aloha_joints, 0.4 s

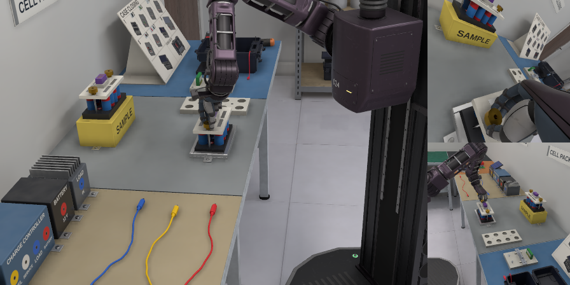R joints 126 16 -146 115 101 -75 165, 431 -171 878, 0 0 -100, 2 -100 0, 18, tips 11 24 104, 20 56 106, 4 54 105, -9 36 47, -18 35 43. Torso joints 578. Base. Camera 868 1190 1562, -28 -84 -46, -94 34 -5
[2.205, 0.273, -2.549, 2.003, 1.771, -1.315, 2.887, 0.23, 0.011, 0.024, 0.104, 0.020, 0.056, 0.106, 0.004, 0.054, 0.105, -0.009, 0.036, 0.047, -0.018, 0.035, 0.043, 0.578, 0.000, 0.000, 0.000]

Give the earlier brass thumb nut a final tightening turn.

[2.250, 0.320, -2.571, 2.166, 1.492, -1.238, 2.758, 0.45, 0.012, 0.015, 0.104, 0.021, 0.065, 0.106, 0.005, 0.064, 0.105, -0.009, 0.034, 0.049, -0.018, 0.034, 0.045, 0.578, 0.000, 0.000, 0.000]
